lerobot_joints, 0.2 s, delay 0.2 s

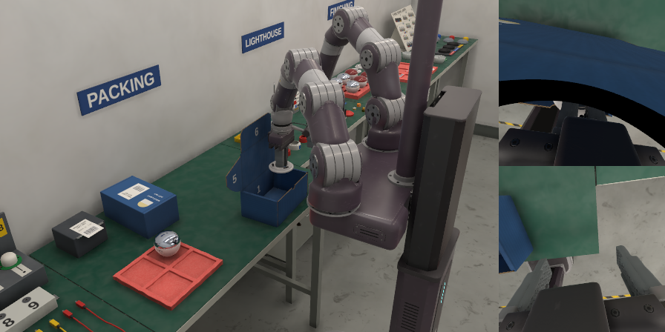R joints 30 20 31 103 0 25 -31, 364 -366 164, 1 -1 -100, 2 -100 1, 94. L joints -45 43 18 76 -1 42 47, 395 -148 152, 1 0 -100, 1 -100 0, 14. Torso joints 771. Base. Camera -308 1108 911, 49 -73 -47, -84 -54 -3
{"right_j1.pos": 30.1, "right_j2.pos": 19.7, "right_j3.pos": 31.2, "right_j4.pos": 103.3, "right_j5.pos": -0.2, "right_j6.pos": 25.1, "right_j7.pos": -31.1, "right_grip.pos": 100, "left_j1.pos": -45.4, "left_j2.pos": 43.4, "left_j3.pos": 18.4, "left_j4.pos": 76.1, "left_j5.pos": -0.6, "left_j6.pos": 41.8, "left_j7.pos": 46.6, "left_grip.pos": 15, "t1.pos": 771.2, "forward.pos": 0.0, "left.pos": 0.0, "turn_left.pos": 0.0}

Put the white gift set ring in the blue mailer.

{"right_j1.pos": 30.1, "right_j2.pos": 19.8, "right_j3.pos": 31.1, "right_j4.pos": 103.2, "right_j5.pos": -0.2, "right_j6.pos": 25.2, "right_j7.pos": -31.1, "right_grip.pos": 100, "left_j1.pos": -45.4, "left_j2.pos": 49.3, "left_j3.pos": 20.1, "left_j4.pos": 73.3, "left_j5.pos": -0.6, "left_j6.pos": 37.1, "left_j7.pos": 46.6, "left_grip.pos": 18, "t1.pos": 771.2, "forward.pos": -0.1, "left.pos": -0.1, "turn_left.pos": 0.0}
